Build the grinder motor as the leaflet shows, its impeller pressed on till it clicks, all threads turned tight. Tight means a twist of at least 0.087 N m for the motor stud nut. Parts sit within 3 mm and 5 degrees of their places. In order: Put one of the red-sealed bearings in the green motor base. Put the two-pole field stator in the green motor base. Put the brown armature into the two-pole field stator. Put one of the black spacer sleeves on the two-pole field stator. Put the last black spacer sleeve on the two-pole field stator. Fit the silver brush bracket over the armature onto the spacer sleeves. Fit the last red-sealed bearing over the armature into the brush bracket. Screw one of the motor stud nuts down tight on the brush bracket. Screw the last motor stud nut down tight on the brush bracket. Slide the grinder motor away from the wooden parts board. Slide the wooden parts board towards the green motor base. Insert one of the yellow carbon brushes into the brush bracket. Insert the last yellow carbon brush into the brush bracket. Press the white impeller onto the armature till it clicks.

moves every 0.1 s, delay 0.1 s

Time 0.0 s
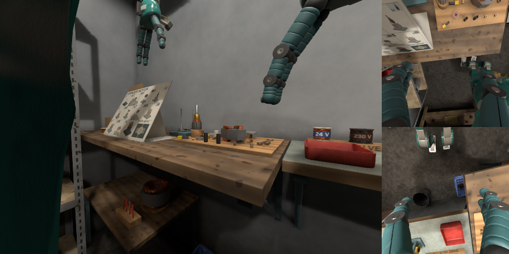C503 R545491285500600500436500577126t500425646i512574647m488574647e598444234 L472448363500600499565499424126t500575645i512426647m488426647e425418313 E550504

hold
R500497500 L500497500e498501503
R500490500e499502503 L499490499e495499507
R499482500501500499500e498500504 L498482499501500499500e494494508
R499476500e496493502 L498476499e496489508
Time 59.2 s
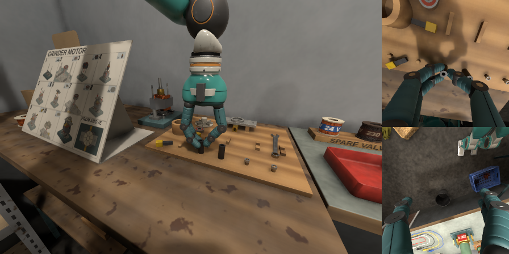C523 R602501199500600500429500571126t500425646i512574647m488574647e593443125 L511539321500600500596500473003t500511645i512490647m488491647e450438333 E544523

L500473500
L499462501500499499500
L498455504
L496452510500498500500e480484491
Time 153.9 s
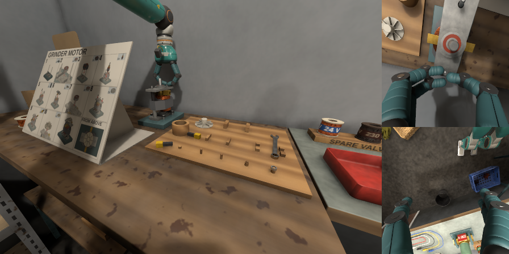C523 R602501199500600500429500571126t500425646i512574647m488574647e593443125 L481516400500600500412500547001t500510630i512489631m488495629e444448335 E544523

L500500500500509500500t500499499i500502499m500500501
L499500501500464500500t500501501i500500501m500498502e501495498
L498500501500445500500t500503501i500498500m500496501
L497500500500441500500t500504501i500496500m500495500
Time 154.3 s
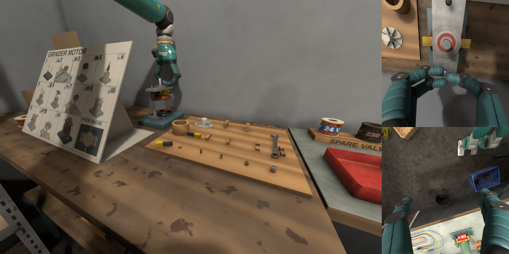C523 R602501199500600500429500571126t500425646i512574647m488574647e593443125 L480515400500600500402500520002t500511630i512489632m488494630e445447335 E544523

L497500499500441500500i500497500
L498500499500449500500t500494499i500506499m500503500
L499500500500490500500i500506499
L501500501500535500500i500506499
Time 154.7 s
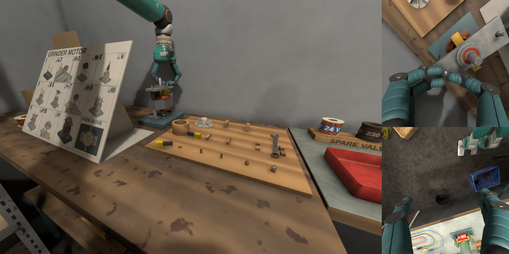C523 R602501199500600500429500571126t500425646i512574647m488574647e593443125 L479515400500600500407500463002t500510631i512489632m488494630e444445335 E544523

L503501501500555500500t500499499i500502499m500499500
L503501500500559500500t500497497i500504497m500500499e503502501
L503501500500559500500t500495496i500505497m500501499
L503500499501551500500t500496497m500502499
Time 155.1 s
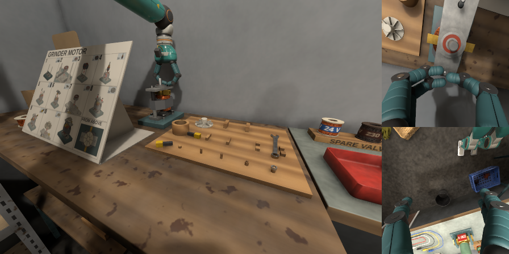C523 R602501199500600500429500571126t500425646i512574647m488574647e593443125 L480515400500600500411500546001t500510630i512489632m488495630e444447335 E544523

L501500500500510500500t500499499i500502499m500501500
L499500501500465500500t500501501i500499500m500498501
L498501501500444500500t500503501i500498500m500496501
L497501500500440500500t500504500i500496500m500495500
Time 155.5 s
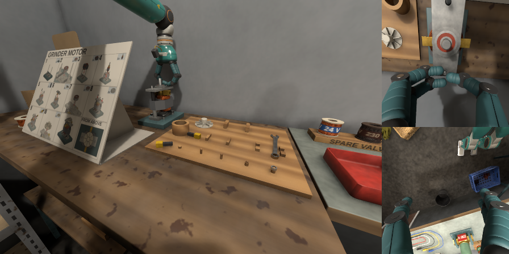C523 R602501199500600500429500571126t500425646i512574647m488574647e593443125 L480516400500600500402500519003t500511631i512488631m488494630e444447335 E544523

L497500499499441500500t500503500i500498500m500496500
L498500499499450500500t500494499i500506499m500503500e502494498
L499500500500490500500t500493499i500506499m500504501
L502499501501535500500i500506499
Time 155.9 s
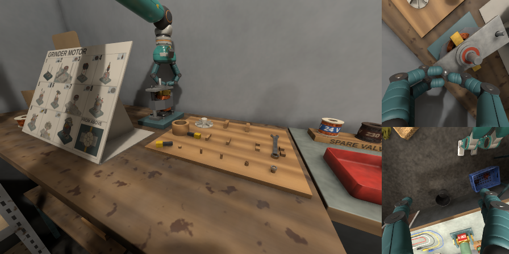C523 R602501199500600500429500571126t500425646i512574647m488574647e593443125 L479515400500600500407500463002t500510631i512489632m488494630e445445335 E544523

L503500501500556500500t500499498i500502499m500499500
L503501500500559500500t500497496i500504497m500500498
L503500499500559500500t500495496i500505497m500501498
L502500499500552500500t500495497i500504498
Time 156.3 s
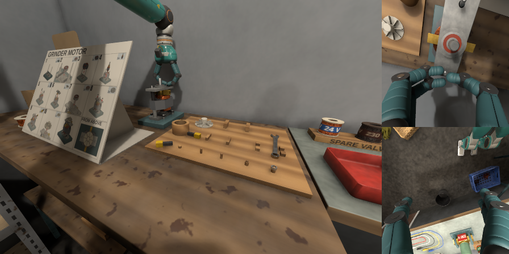C523 R602501199500600500429500571126t500425646i512574647m488574647e593443125 L481515400500600500411500546001t500510630i512489631m488494629e444447335 E544523

L501500500500510500500t500499500i500501500m500500501
L499500501500465500500t500501500i500499500m500498501
L498500500500444500500t500503500i500498500m500497501
L497500500500441500500t500504500i500496500m500495501e501493498
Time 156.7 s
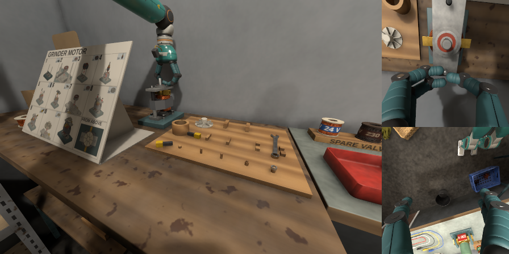C523 R602501199500600500429500571126t500425646i512574647m488574647e593443125 L480515400500600500402500520003t500511630i512489632m488494630e444447335 E544523

L497500500500441500500i500498500
L498500499500449500500t500494499i500506499m500504500
L500501499500490500500i500506499m500505500
L501500501500535500500i500506499
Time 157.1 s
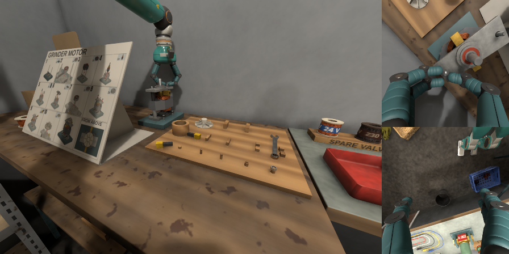C523 R602501199500600500429500571126t500425646i512574647m488574647e593443125 L479516400500600500407500463002t500510630i512489632m488494631e444446335 E544523

L503500501500555500500t500499498i500502498m500500499
L503500500500558500500t500497497i500504497m500500499
L503501500500560500500t500495496i500505496m500501498
L502500499501555500500m500502498
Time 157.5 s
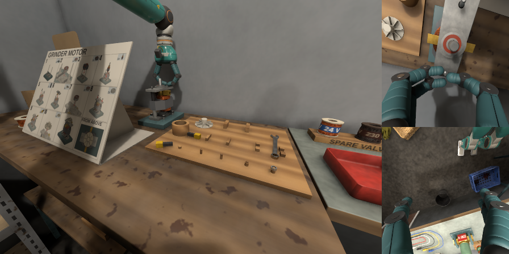C523 R602501199500600500429500571126t500425646i512574647m488574647e593443125 L481516400500600500411500546001t500510630i512489631m488495630e444448335 E544523

L502500499501535500500i500506497m500502499
L501500500
L500500500499502500500
Lm500501500
